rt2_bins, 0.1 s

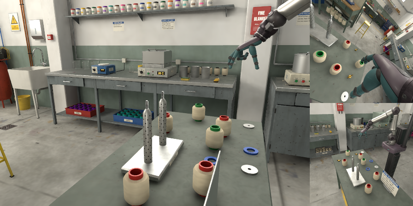R 443 -186 336, 0 0 -100, 100 0 0, 96, tips 15 -11 123, 23 104 125, 6 106 125, -10 40 68, -22 39 61. Base. Camera 399 922 456, 40 -88 -28, -91 -41 -1

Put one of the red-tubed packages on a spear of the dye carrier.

0 135 130 124 133 128 131 14 128 130 128 128 128 128 128 128 128 128 128 128 128 128 128 128 128 128
